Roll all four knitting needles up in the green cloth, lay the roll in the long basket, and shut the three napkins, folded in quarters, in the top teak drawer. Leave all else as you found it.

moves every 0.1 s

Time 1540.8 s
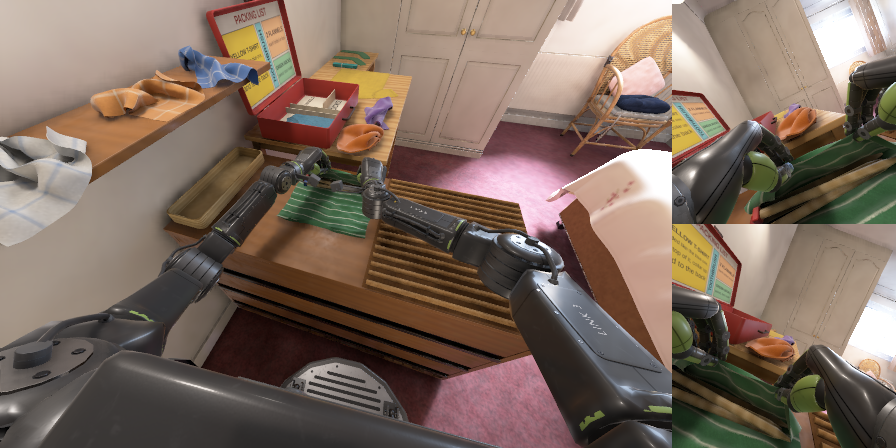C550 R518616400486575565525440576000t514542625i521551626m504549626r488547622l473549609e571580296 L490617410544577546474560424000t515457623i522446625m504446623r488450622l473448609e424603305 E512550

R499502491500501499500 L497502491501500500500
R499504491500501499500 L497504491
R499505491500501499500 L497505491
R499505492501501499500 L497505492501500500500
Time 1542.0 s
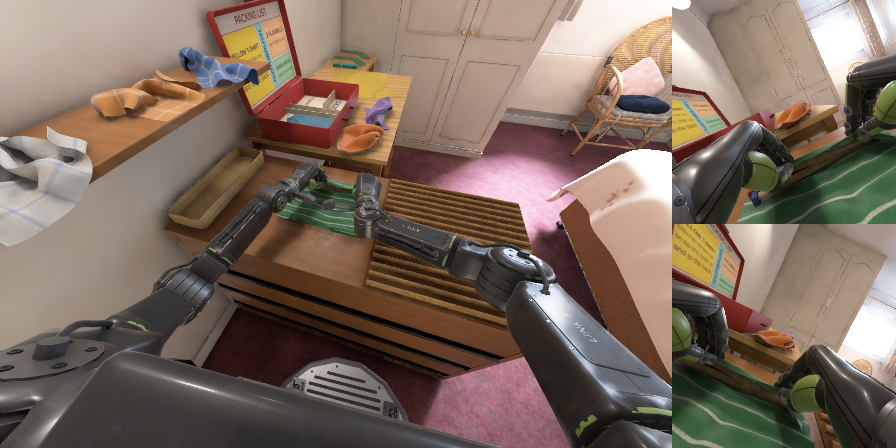C550 R515624392491575565525438575000t514542625i521551626m504549626r488547622l473549609e571586293 L486625401545576547475561425000t515457623i522446625m504446623r488450622l473448609e420609296 E512550

R500504495 L498504495500499501500
R500503496 L499503496
R501503497 L500502497m500502500
hold
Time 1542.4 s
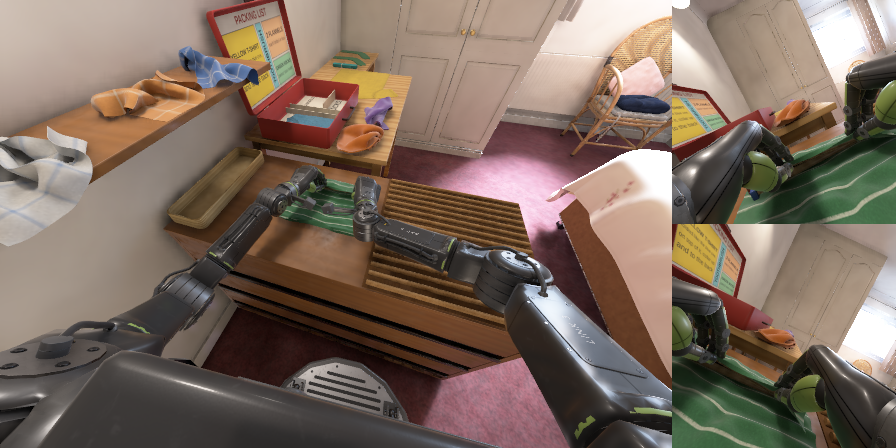C549 R515626391492576565525438575000t514542625i521551626m504549626r488547622l473549609e570588293 L486626400544576547475561425000t515456623i522445626m504447624r488450622l473448609e420611294 E512550

hold
Lt502485494i498512496m500503499
hold
Lr500501499l500501500
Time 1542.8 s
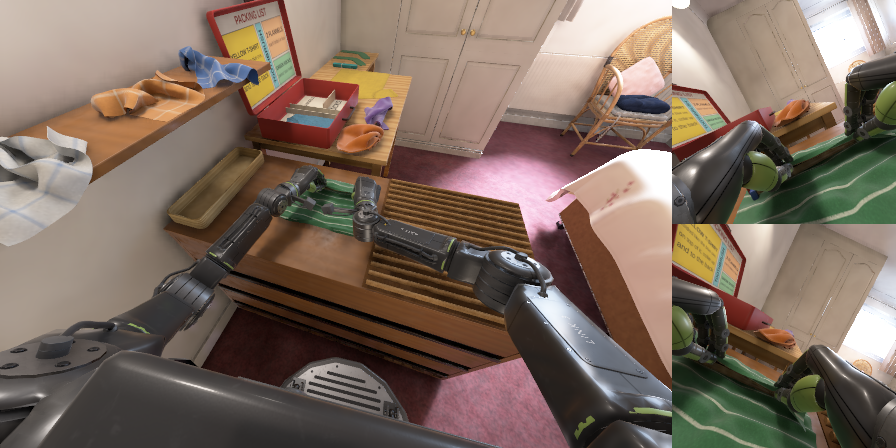C550 R514626391492576565525438575000t514542625i521551626m504549626r488547622l473549609e570588293 L486626400544576547475561425000t515457623i521446626m504447624r488450622l473448609e420611294 E512550

R502495500499500500500 L500495501i499513495
R502491502e502492503 L500491502499500500500t502484493m501503499r500501500l500501500
R503487503499500501500e502490504 L501488503l500501500
R503486503e503491503 L501486504499500500500
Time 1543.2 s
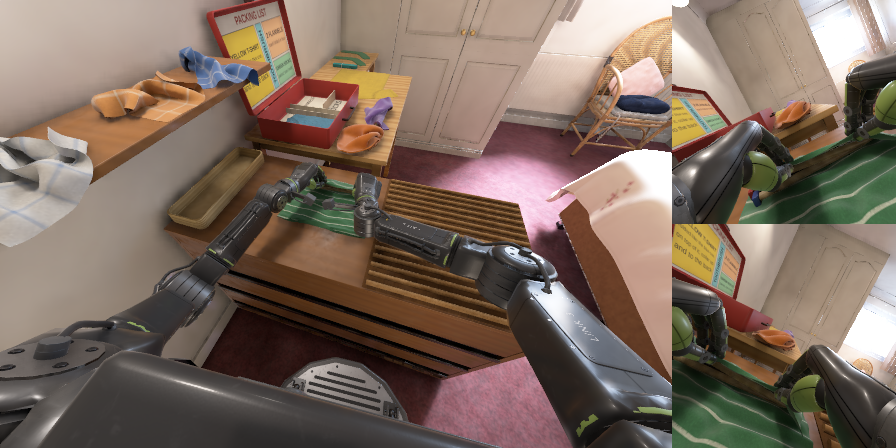C550 R515623392491577564525440576000t514542625i521551626m504549626r488547622l473549609e571586294 L486623401544577547475560424000t515457623i521446626m504448624r488451622l472450609e420610296 E512550

R503486504499500501500 L501485504498501500500
R503486504498500501500 L501485504498501500500t502484493
R503486503498499502500 L501486504498500501500
R503486503 L501487504498500501500
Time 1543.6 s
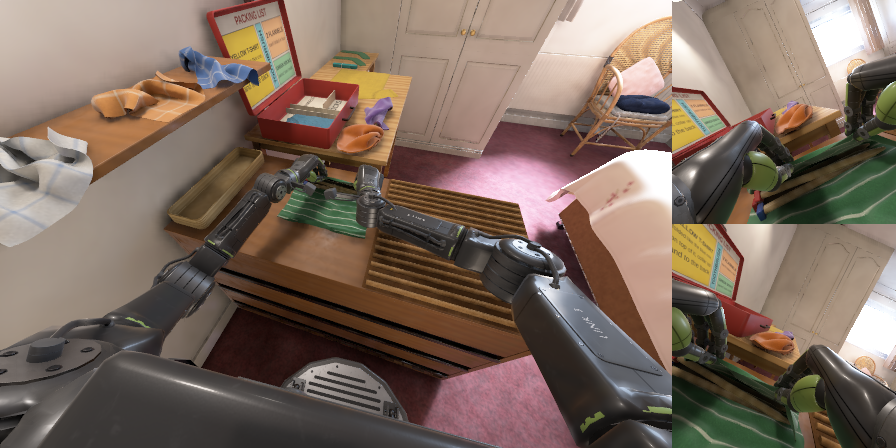C550 R515618393490578562526442577000t514542625i521551626m504549626r488547622l473549609e572582295 L487619403544578544474558423000t515457623i521446626m504448624r488451622l472450609e421607299 E512550

R503488503499500501500 L501488503
R503489503498500501500 L501489503498500500500
R503490502498500501500 L501490503498500501500
R503489502498500501500 L501490503498500501500
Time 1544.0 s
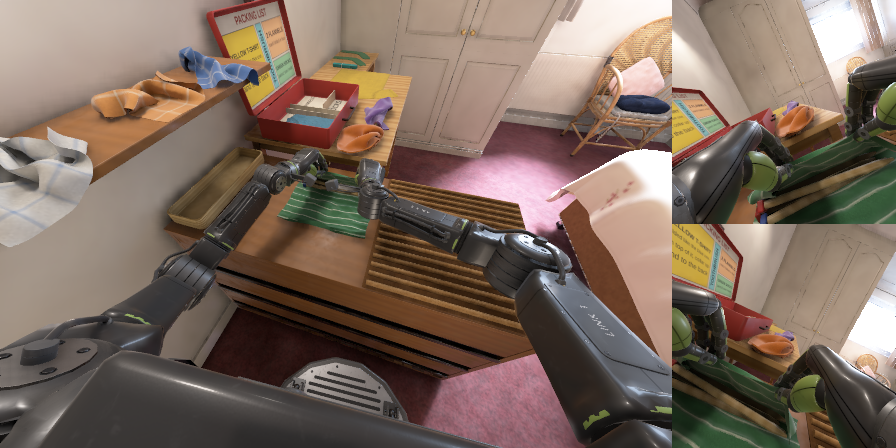C550 R516614395488579560527445579000t514542625i521551626m504549626r488547622l473549609e573580296 L487614404543580541473555421000t515457623i521446626m504448624r488451622l472450609e421605302 E512550

R503490502 L501490502
R503490502499500501500 L501490502498500501500
R503491502498500501500 L501490502
R503491502498500501500 L501491502499500501500
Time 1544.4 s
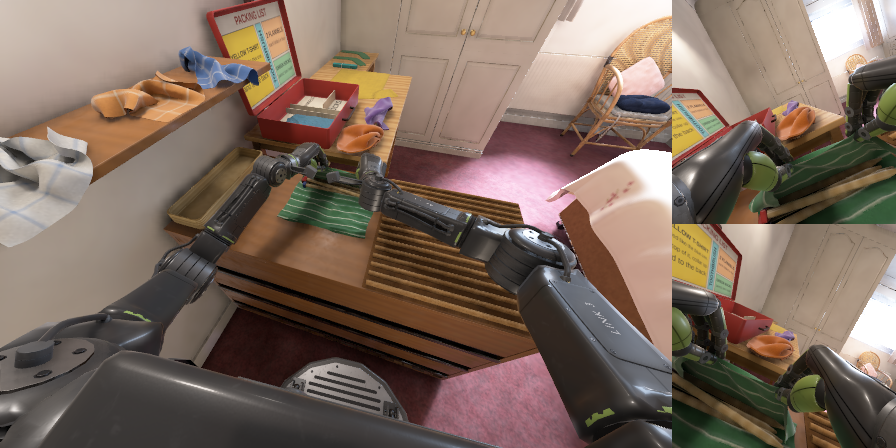C550 R516611396487581557527447581000t514542625i521551626m504549626r488547622l473549609e573578297 L488611405542582539473553420000t515457623i521446626m504448624r488451622l472450609e422603304 E512550

R503491502 L501492502498500501500
R503492502499500501500 L501492502
R503493502498500501500 L500493502499500500500
R503493501 L500494501499500500500
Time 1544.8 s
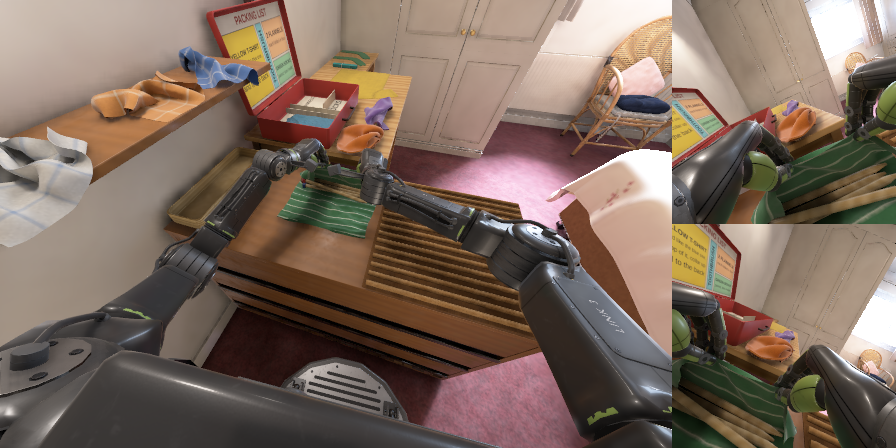C550 R516608397486582555528450582000t514542625i521551626m504549626r488547622l473549609e573576297 L488609406542583537473551418000t515457623i521446626m504448624r488451622l472450609e422601306 E512550

R502493500 L500494501499500501500
R503495500e501494502 L500495501499500501500
R503496500499500500500
hold
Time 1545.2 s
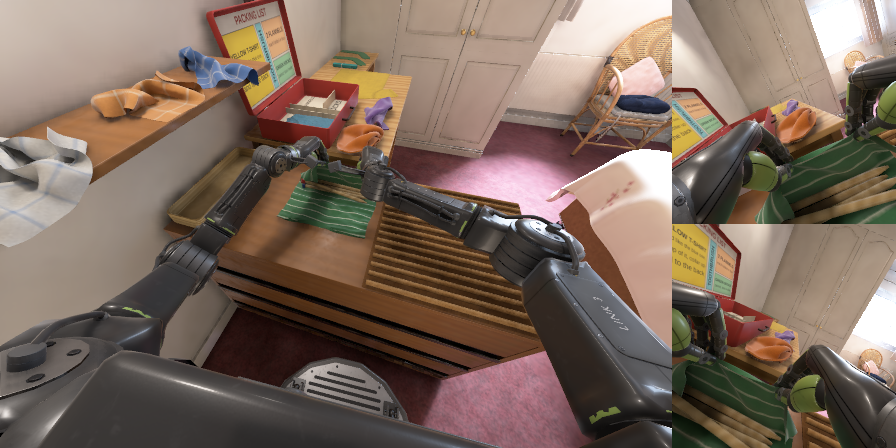C550 R517607397486583554528450582000t514542625i521551626m504549626r488547622l473549609e574574298 L488608407541583536472550418000t515457623i521446626m504448624r488451622l472450609e423600307 E512550

hold
hold
hold
hold
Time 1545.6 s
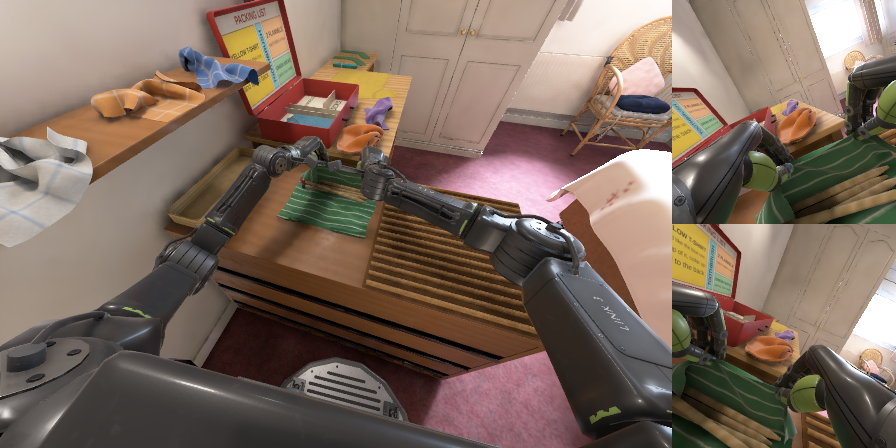C550 R517607397486583554528451582000t514542625i521551626m504549626r488547622l473549609e574573298 L488608407541583536472550418000t515457623i521446626m504448624r488451622l472450609e423600307 E512550

hold
hold
hold
R501500497501500500500 L499499497
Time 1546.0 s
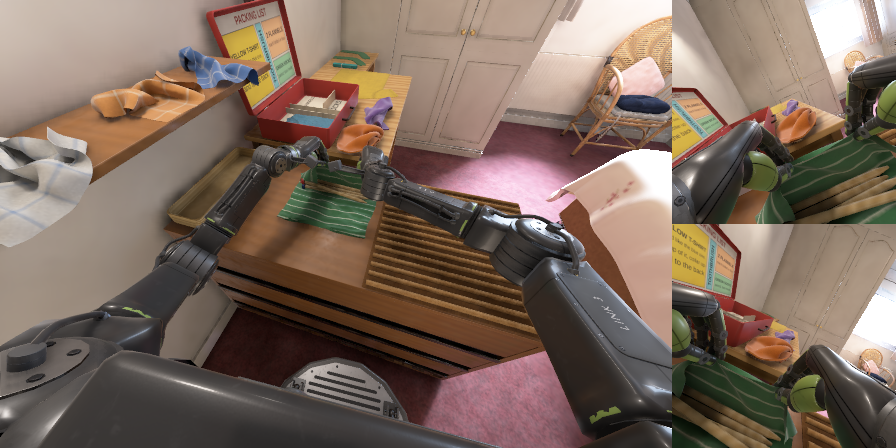C550 R517607397486583555528450582000t514542625i521551626m504549626r488547622l473549609e574573298 L488608407541583536472550418000t515457623i521446626m504448624r488451622l472450609e423600307 E512550

R500501494 L498501494501500500500
R499502491502500499500 L497502492502500500500
R499503490 L497503491502500499500
R499504490502500499500 L496504490502500499500
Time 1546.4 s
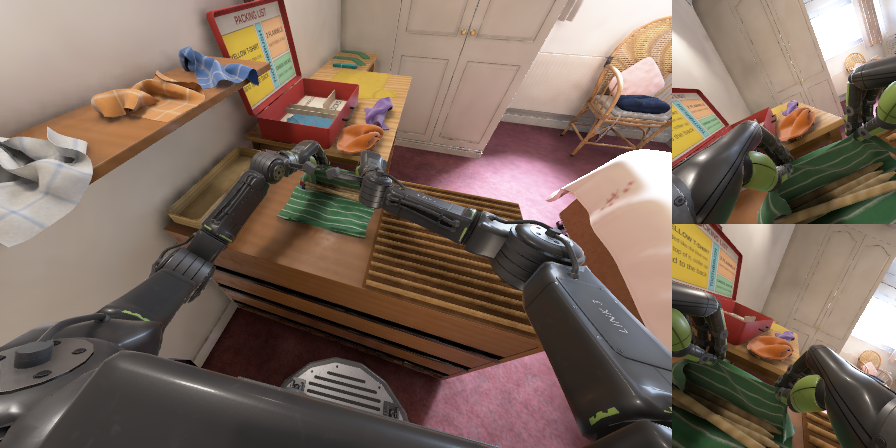C550 R516609394487582556527448581000t514542625i521551626m504549626r488547622l473549609e575575297 L487609403542582538473552419000t515457623i521446626m504448624r488451622l472450609e421602304 E512550

R498505490502501499500 L496504490502500500500
R498505490502501499500 L496504490502500500500
R498505490502500499500 L496505491502500499500
R499506490 L497506491502500499500
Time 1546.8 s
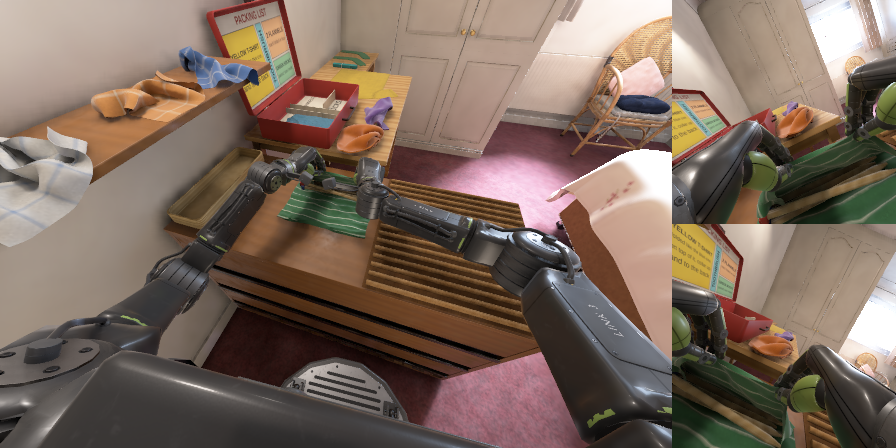C550 R514611390488580559527446580000t514542625i521551626m504549626r488547622l473549609e575578296 L486612399543581540473554420000t515457623i521446626m504448624r488451622l472450609e418605300 E512550

R499507491501500499500 L497507492
R500509492502500499500 L497508492502500500500
R500510492502500500500 L497509492502500500500
R500510492502500500500e501506497 L497510492502500500500
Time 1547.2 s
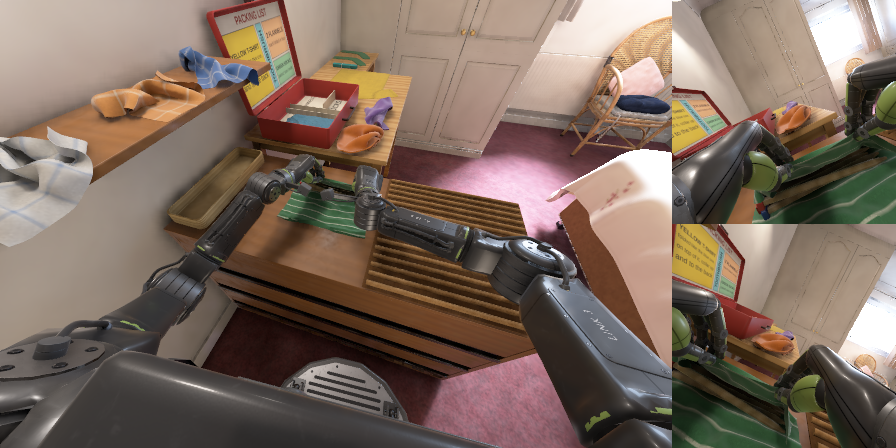C550 R513615387489579561526444578000t514542625i521551626m504549626r488547622l473549609e575582294 L485616396544579542473556422000t515457623i521446626m504448624r488451622l472450609e416608296 E512550

R499510492502500499500e500505498 L497510493502500499500
R499510493502500499500 L498510494502500499500
R500510494 L498509495502500500500
R500509494501500500500 L498509495
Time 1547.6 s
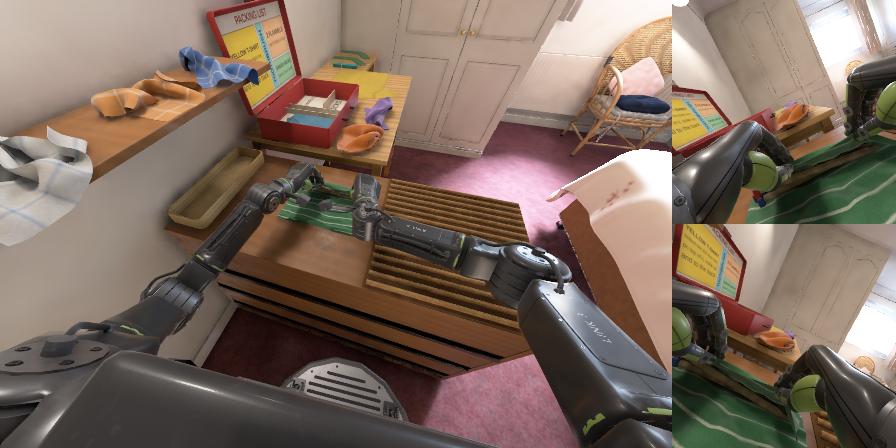C549 R512620384489578562526442577000t514542625i521551626m504549626r488547622l473549609e575584293 L484620394544578544474559423000t515457623i521446626m504448624r488451622l472450609e415610292 E512550

R500510495501500499500 L498510495502499500500
R500510495502501499500 L498510496
R501510496502501499500 L499510496
R501510496 L499510497502500500500
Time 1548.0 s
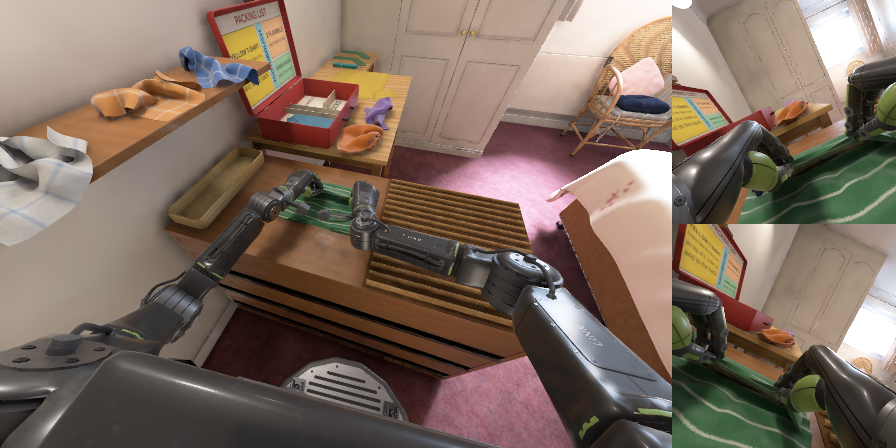C549 R512625383491576564525440576000t514542625i521551626m504549626r488547622l473549609e574588292 L483625392544577546475560424000t515457623i521446626m504448624r488451622l472450609e415613289 E512550

R501509497501500499500 L499509497
R501507497 L499507497501499501500
R501505497 L499505498501499501500
R501503498e498499501 L499502499
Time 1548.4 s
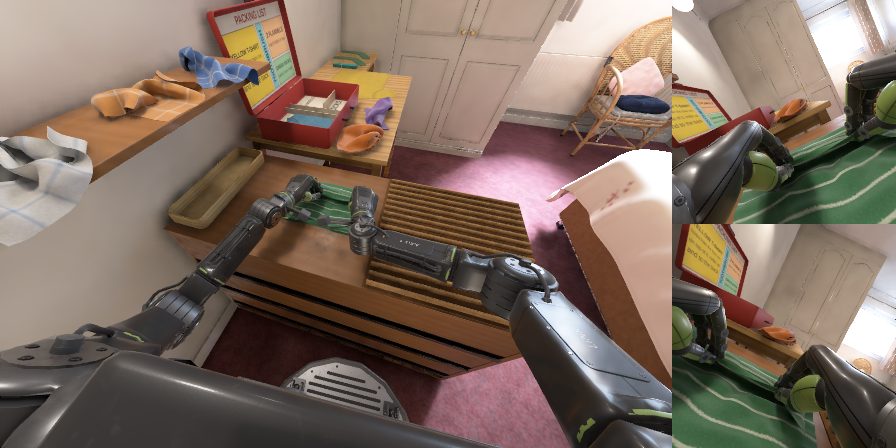C549 R512628382492576564525439575000t514542625i521551626m504549626r488547622l473549609e573590291 L483628391544576548475561425000t515457623i521446626m504448624r488451622l472450609e416614287 E512550

hold
hold
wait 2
R502499499 L499500499
R502500498 L499501499500500500500
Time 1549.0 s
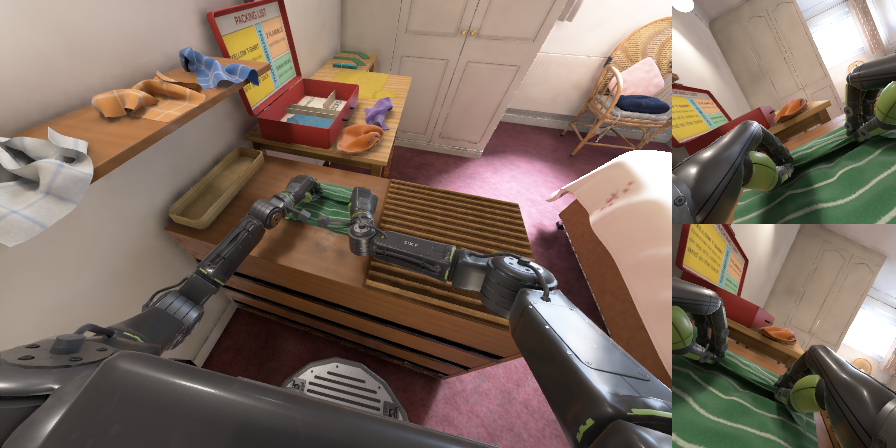C549 R512628382492576565525439575000t514542625i521551626m504549626r488547622l473549609e573589291 L483629391544576548475561425000t515457623i521446626m504448624r488451622l472450609e416614287 E512550

R502501498 L499501499
R502501498 L498501499500501499500
R502501498 L498501498
R501501498
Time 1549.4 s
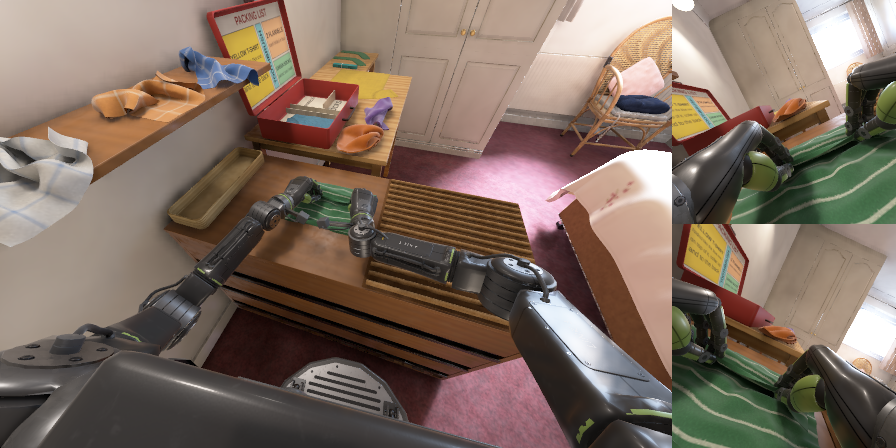C549 R511629381491576564525439575000t514542625i521551626m504549626r488547622l473549609e573590291 L483630391545576547475561425000t515457623i521446626m504448624r488451622l472450609e415614287 E512550

R502500498
L499499500
hold
hold
R502498500 L499498501
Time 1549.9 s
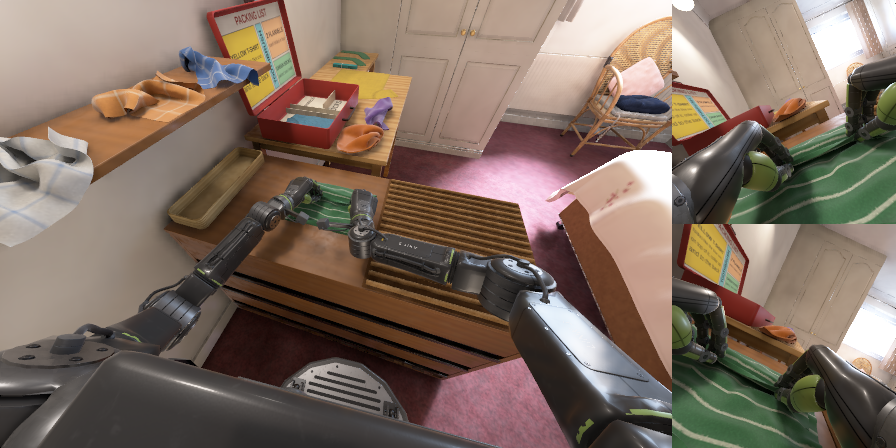C549 R511630381492576564525439575000t514542625i521551626m504549626r488547622l473549609e573590291 L483630391545576547475561425000t515457623i521446626m504448624r488451622l472450609e415614286 E512550

R502497501t502514495i499492497m500497498r500502500l500502500 Lt502490496i499509496m500501499r499498500l500497500
R503497502t502502498i500501499m500505499r500508500l499506500 L499497502t501500499i500501498m500497500r499493500l500494500
R503497502t501497499i500504499m500506499l500507500 L500497502t500508501i500495499m500493501r500493499l500491500
R503496502t501491499i500510500m500511499r500510500l499512500 L500497502t500511502i500493500m500492501r500490500l500490500
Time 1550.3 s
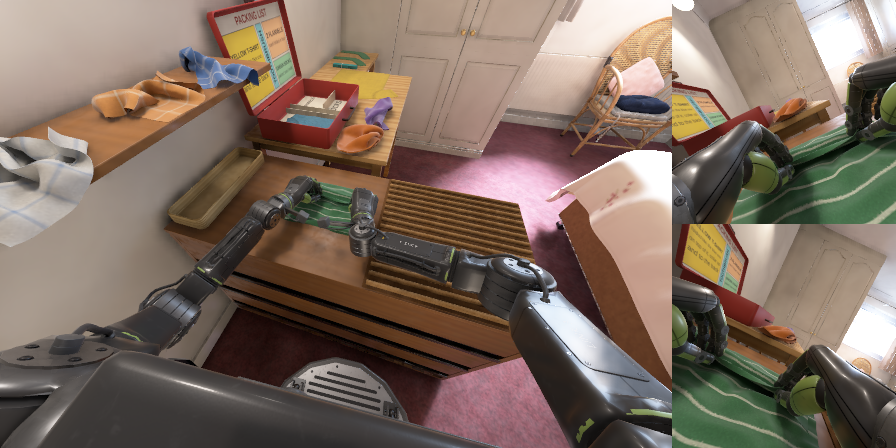C549 R512629382492576564525439575000t514539624i521553626m504554625r488555622l472555609e573590291 L483629392545576547475561425003t515461623i521443625m504443625r487445621l472442609e415614287 E512550

Rt501494500i500508498m500506500r500505500l500506500 L501497502t499511502i500492501m500493501r500491500l501493500
R500497500501500500500t501491500i500510499m500508500r500508500l500508500 L501497501i500495500m500495500r500493500l500493500
R500497500i500506500r500506500l500506500 L501497500t500503500r500496500
R500498499i500503501l500505500 L501497498
